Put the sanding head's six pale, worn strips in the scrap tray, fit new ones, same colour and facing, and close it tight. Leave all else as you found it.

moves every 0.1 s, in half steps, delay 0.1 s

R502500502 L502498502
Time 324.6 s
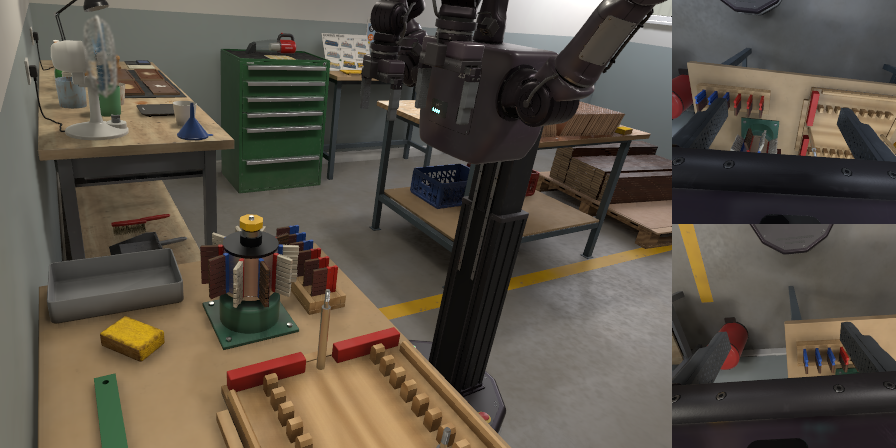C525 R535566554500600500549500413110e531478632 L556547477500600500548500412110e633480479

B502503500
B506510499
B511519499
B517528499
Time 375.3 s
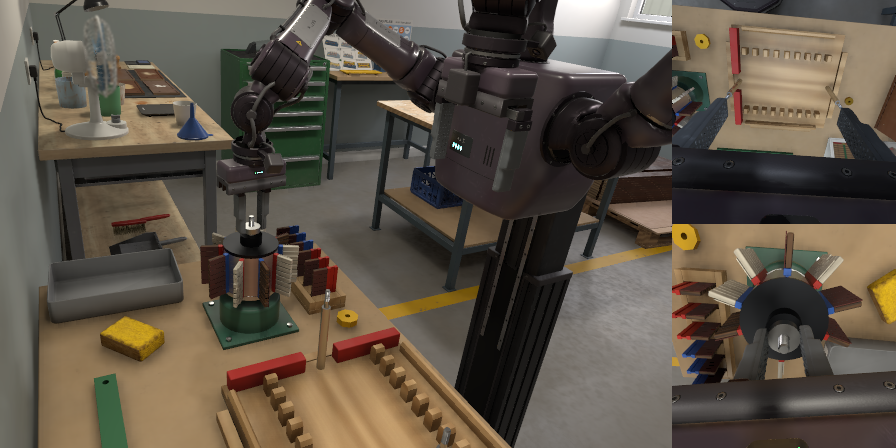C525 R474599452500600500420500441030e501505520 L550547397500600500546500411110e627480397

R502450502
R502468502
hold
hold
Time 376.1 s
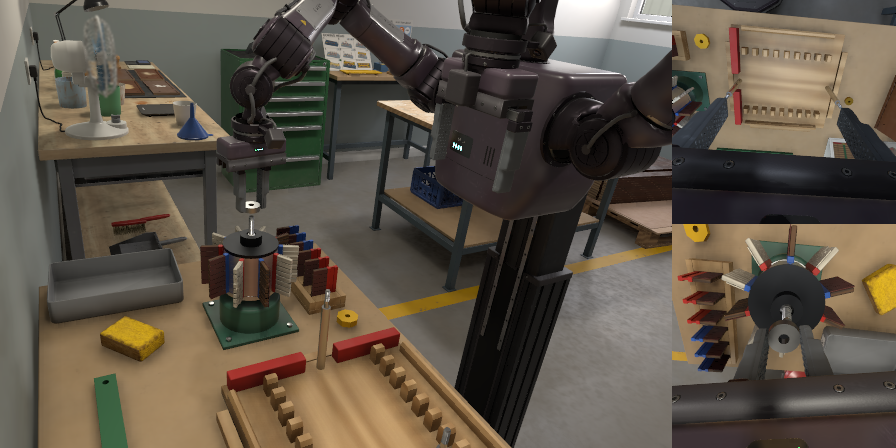C525 R473591459500600500422500437030e503500527 L550548397500600500546500411110e627480397

R477518610500480500500e486514588
R476524614500480500500e488522588
R476528612500480500500
R477532608500480500500
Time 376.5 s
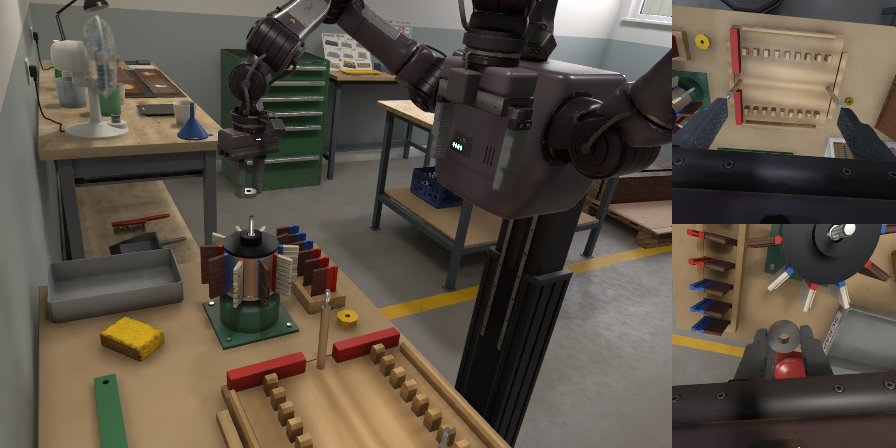C525 R467596483500600499433499426030e501503548 L550547398500600500546500411110e627480397

R480542603502482500500e497538574
R484562590502484500500e491554563
R485580574500486500500e488560547
R489596549500492500500e481568528
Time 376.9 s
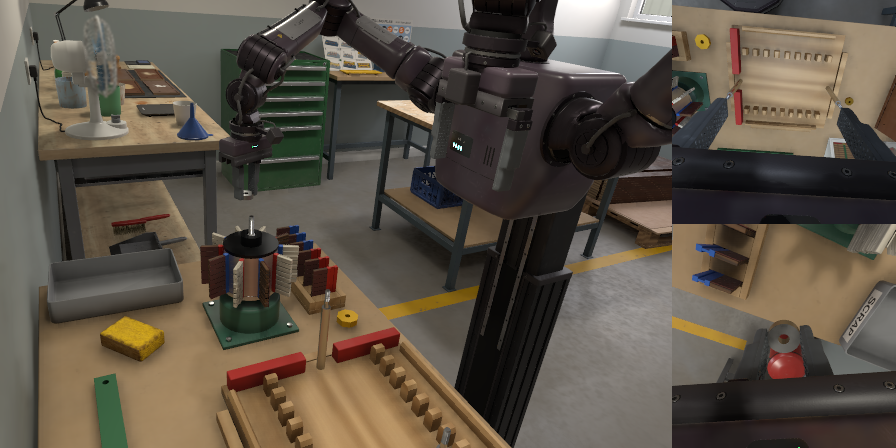C525 R463607502500600500442500418030e501511560 L550547398500600500546500411110e627480397

R495608527500496502500e475578511
R500612512500498502500e477572496
R503610504
R504598499
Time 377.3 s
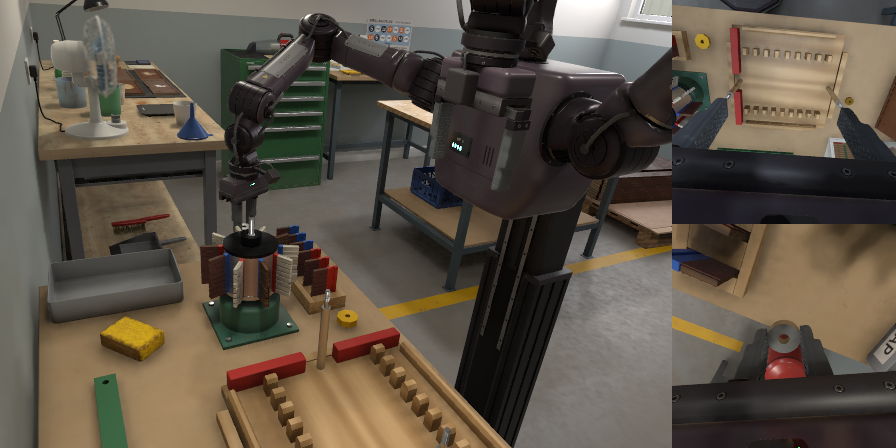C525 R462632507500600500445500417030e497526564 L549547398500600500546500411110e627480397

R504582497
R502558498
R502534500500500500520
R502514500
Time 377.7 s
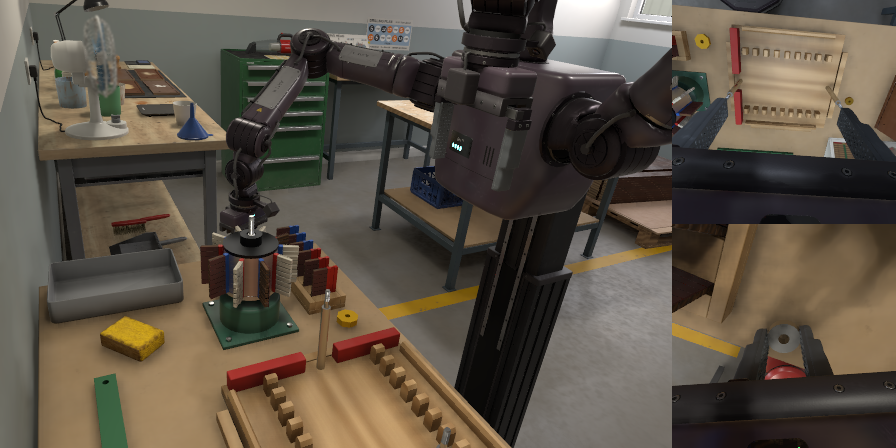C525 R462650507500600500445500417030e493536559 L550547398500600500546500411110e627480397

hold
hold
hold
hold
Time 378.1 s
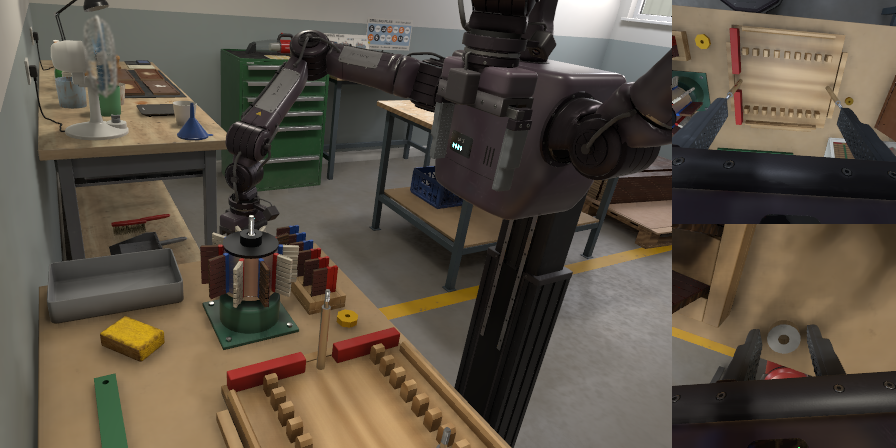C525 R462650507500600500445500417050e493536559 L550547398500600500546500411110e627480397

hold
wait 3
R504498499
R504498497
hold
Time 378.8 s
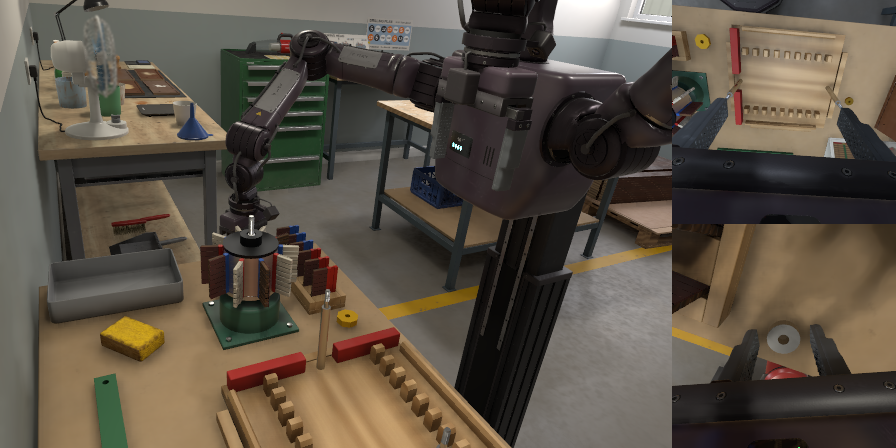C525 R462650507500600500445500417050e493536559 L550547398500600500546500411110e627480397

hold
hold
R502456502
R502412502
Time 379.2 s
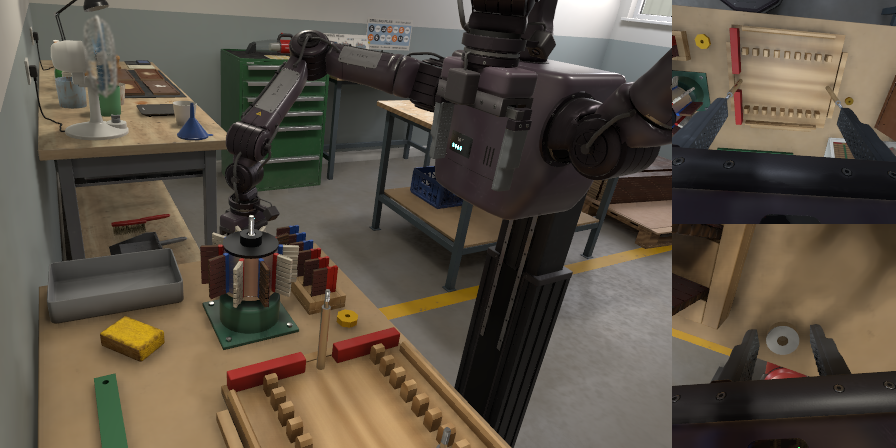C525 R462646507500600500445500417050e493534560 L549547398500600500546500411110e627480397

R502390500
R504382499
R503376495
R506378487e514450501
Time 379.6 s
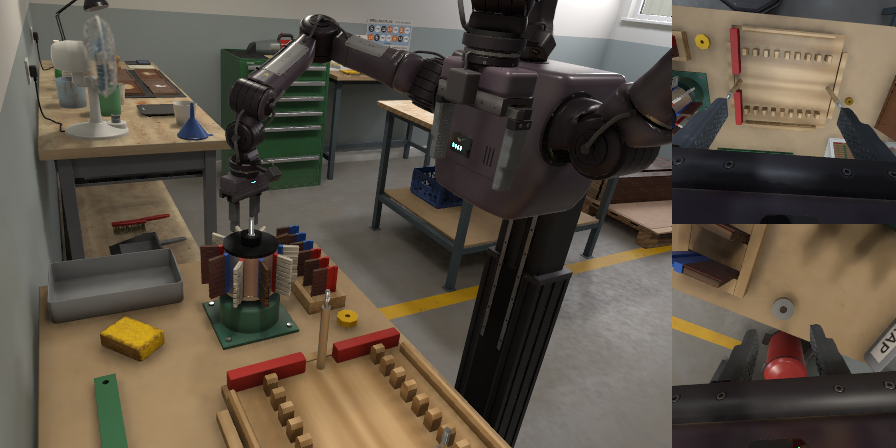C525 R462624507500600500445500417050e497527565 L550547398500600500546500411110e627480397

R510388466e509446480
R516400440500500500508e502446455
R521424415e499440427
R526446396e495446407
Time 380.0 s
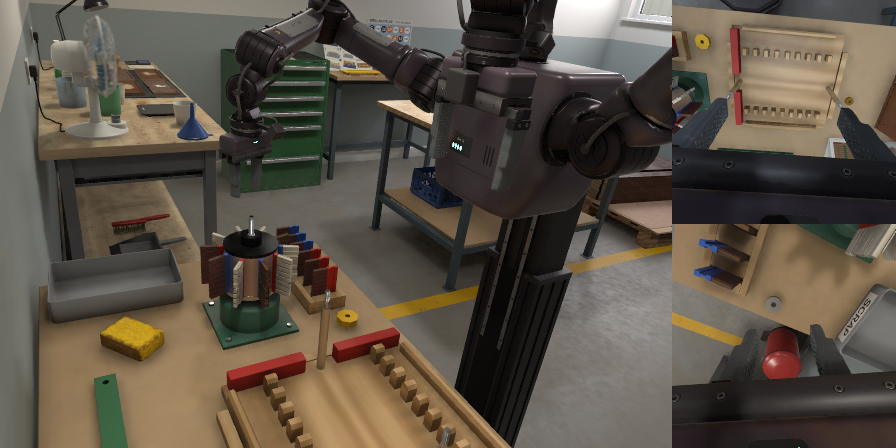C525 R464601497500600499445499417050e499516562 L550547398500600500546500411110e627480397

R528464387
R530478385
R530482385e504478389
R526482387500500500500e514478390
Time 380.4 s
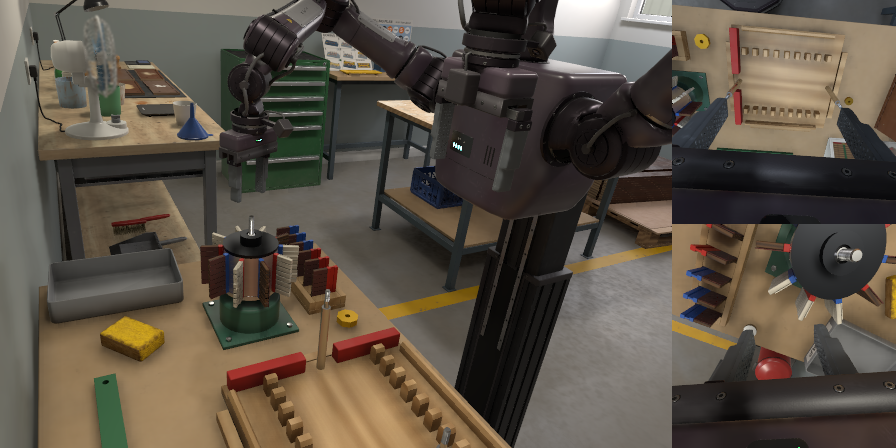C525 R470594471500600500445500417058e498507542 L550547397500600500546500411110e627480397

R524486406e514492408
R520494431
R510498466
R503500493
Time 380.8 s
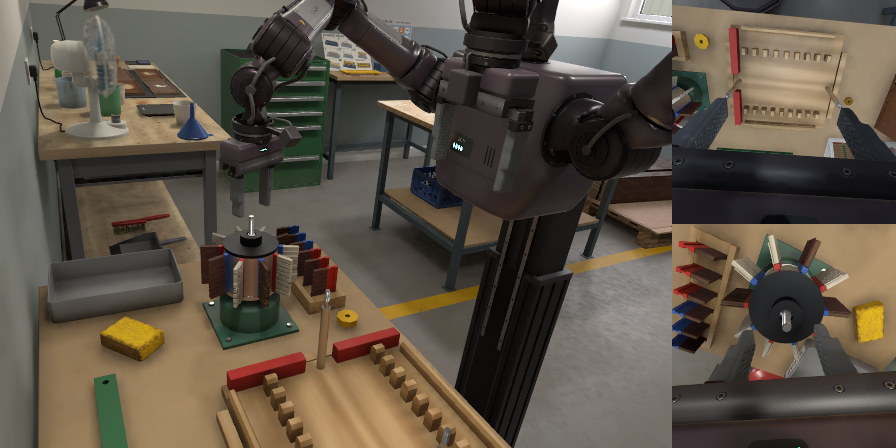C525 R474592452500600501445501417058e501504522 L550547397500600500546500411110e627480397

hold
hold
hold
hold
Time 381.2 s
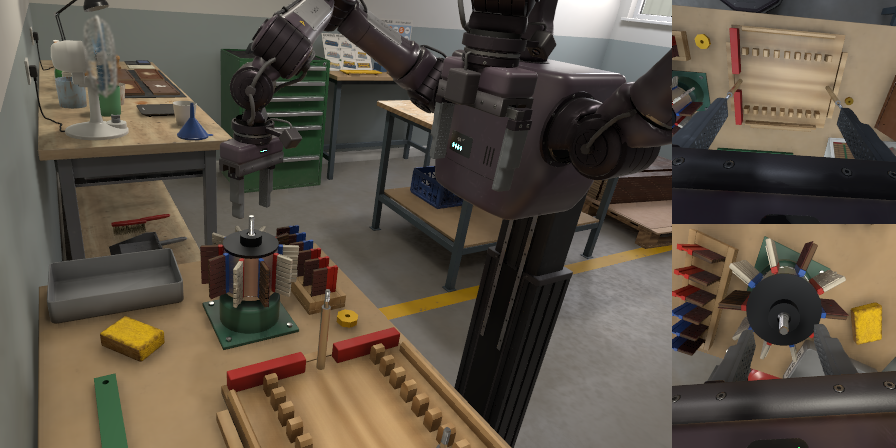C525 R474592452500600500445500417058e501504521 L550547397500600500546500411110e627480397

hold
R501500504
hold
R501498504
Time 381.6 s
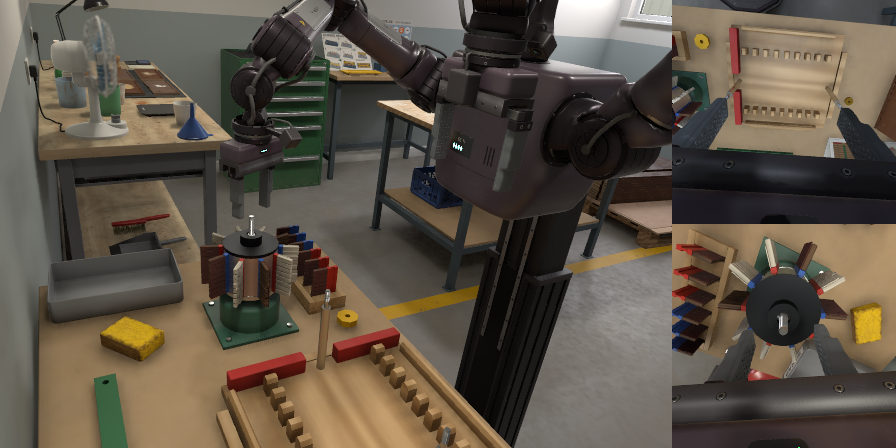C525 R474592452500600500445500417058e501505521 L550547397500600500546500411110e627480397

hold
hold
R502522502
R501544504
R501552504
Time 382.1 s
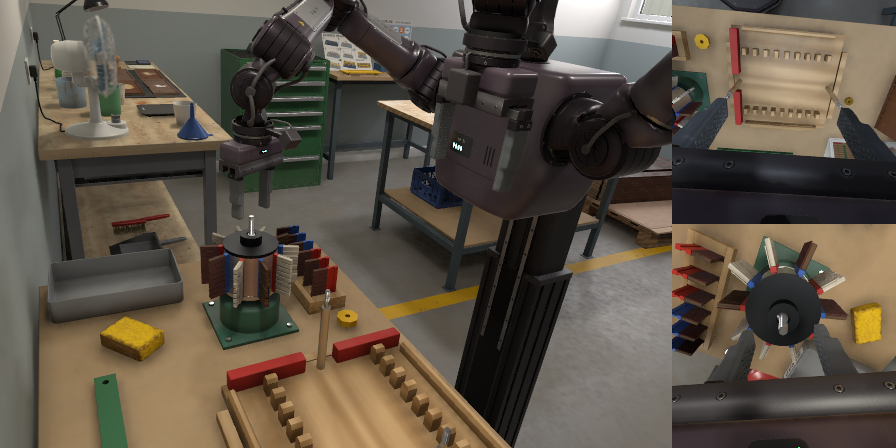C525 R474595452500600500445500417058e500507521 L550547397500600500546500411110e627480397

R500550502
R502542502
R503530504
R503516504
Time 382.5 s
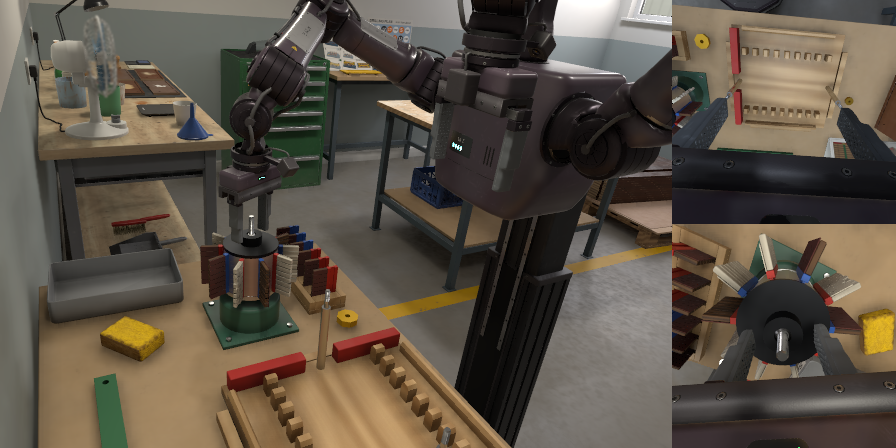C525 R474605452500600500445500417058e498511520 L550547397500600500546500411110e627480397

hold
hold
R502498502500500500460
R502498502500500500460
R500498502500500500460
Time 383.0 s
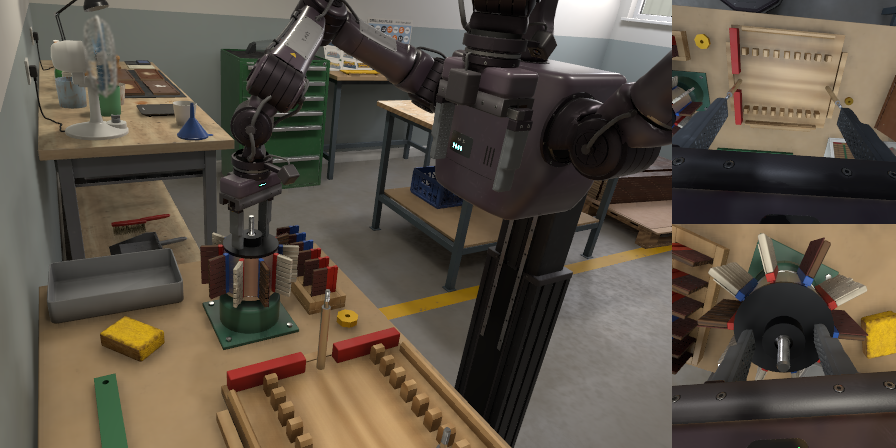C525 R474607452500600500445500417058e497512520 L550547397500600500546500411110e627480397

hold
R503500504500500500460
R502500502498500500462
R502498502
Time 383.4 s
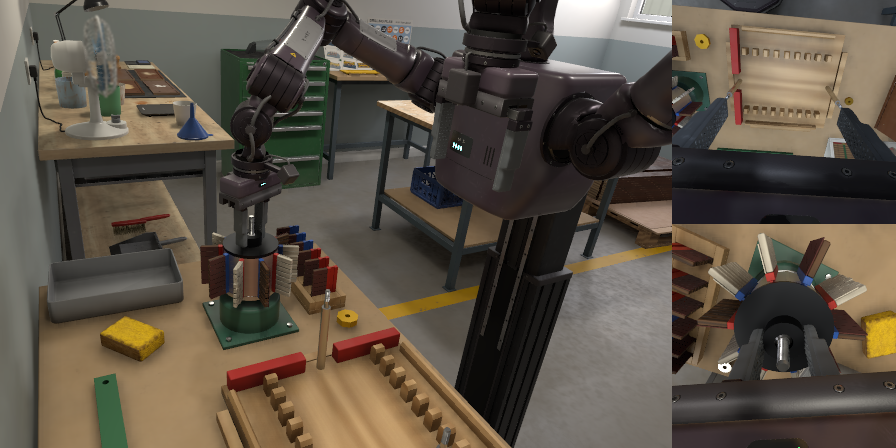C525 R474607452500600500445500417038e497512520 L550547397500600500546500411110e627480397

R502484502500500500500
R502468502
R500450502
R503440504
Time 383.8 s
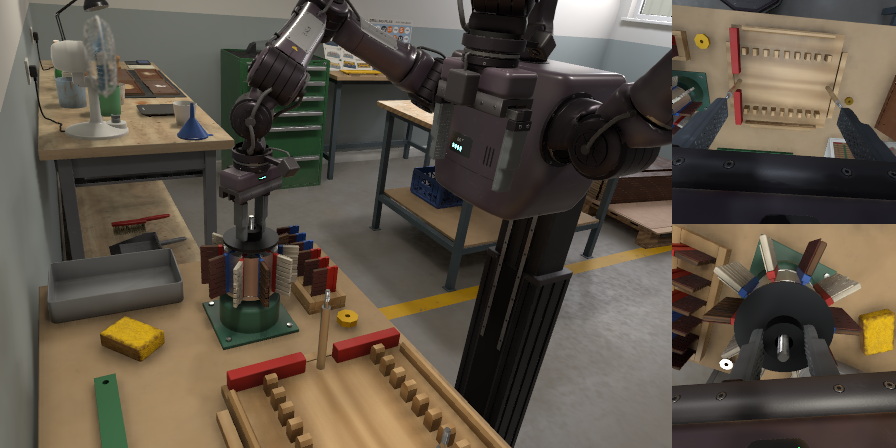C525 R474601452500600500445500417037e499509520 L550547397500600500546500411110e627480397

R503440504
R503450504
R500470502
hold
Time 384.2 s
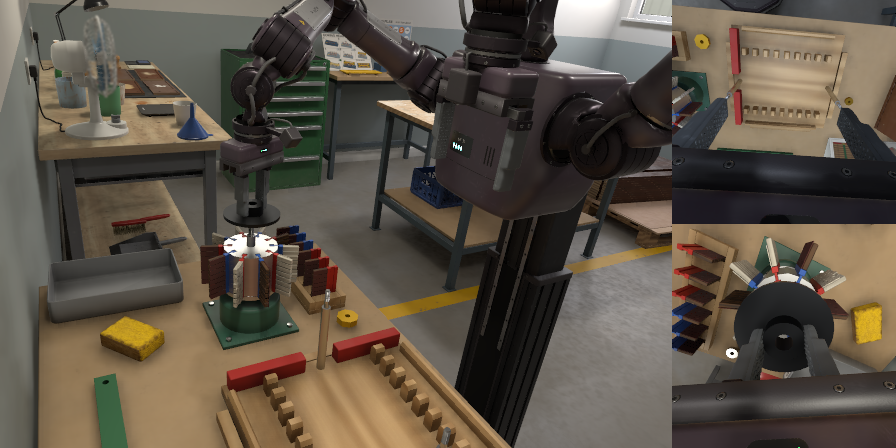C525 R474591452500600500445500417037e501504521 L550547397500600500546500411110e627480397

R500498502
hold
R501494506500502500500
R489478520500518500500
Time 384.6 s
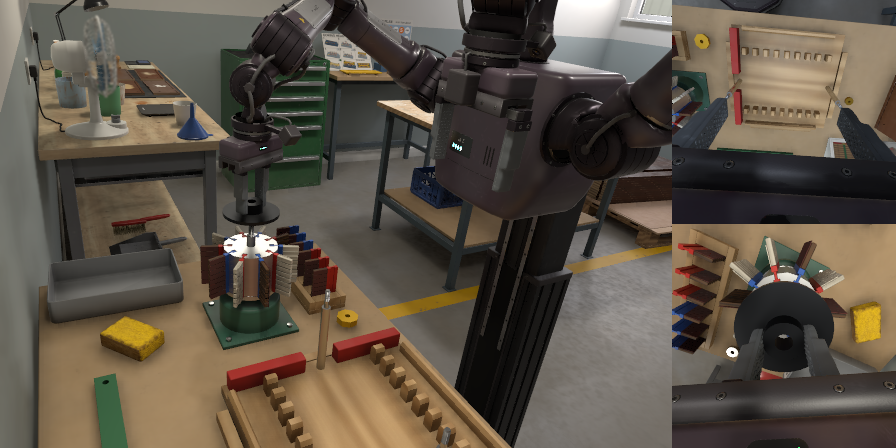C525 R474591452500600500445500417037e501504521 L550547397500600500546500411110e627480397

R474468537500538500500e504486520
R460490558500560500500e498494533
R450520572500576500500e484518544
R445536577500582500500e476534547
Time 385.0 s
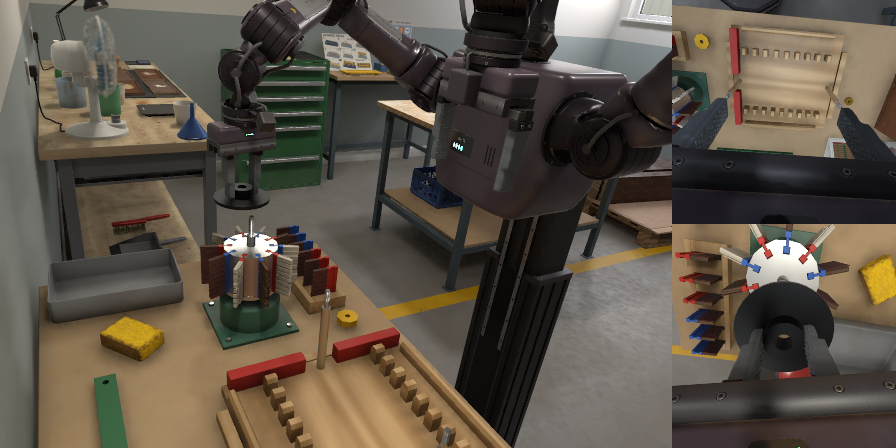C525 R467588461500600500419500442037e501502526 L550547397500600500546500411110e627480397

R441540578500582500500e478536545
R445546577500582502500e479540540
R450556572500578502500e480544536
R456570561500568500500
